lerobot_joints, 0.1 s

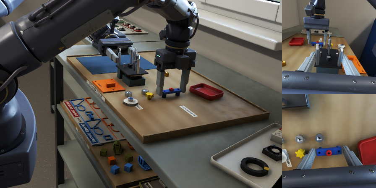R joints -3 55 25 71 -42 71 -52, 571 -75 38, 0 0 -100, 100 0 0, 70. L joints 21 51 3 86 56 80 41, 510 116 80, -1 -99 -13, -100 1 0, 65. Torso joints 409. Camera 37 -844 405, 45 80 -39, 88 -46 8
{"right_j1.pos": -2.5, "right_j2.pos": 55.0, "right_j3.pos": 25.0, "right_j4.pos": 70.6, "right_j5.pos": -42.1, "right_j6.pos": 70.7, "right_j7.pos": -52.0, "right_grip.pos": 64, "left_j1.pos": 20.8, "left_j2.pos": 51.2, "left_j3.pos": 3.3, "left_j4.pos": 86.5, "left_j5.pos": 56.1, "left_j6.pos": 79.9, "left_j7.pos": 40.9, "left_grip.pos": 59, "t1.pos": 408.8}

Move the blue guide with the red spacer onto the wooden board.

{"right_j1.pos": -2.9, "right_j2.pos": 53.9, "right_j3.pos": 25.3, "right_j4.pos": 70.0, "right_j5.pos": -41.4, "right_j6.pos": 72.3, "right_j7.pos": -52.4, "right_grip.pos": 69, "left_j1.pos": 20.7, "left_j2.pos": 51.2, "left_j3.pos": 3.2, "left_j4.pos": 86.5, "left_j5.pos": 55.9, "left_j6.pos": 79.6, "left_j7.pos": 41.0, "left_grip.pos": 50, "t1.pos": 408.7}
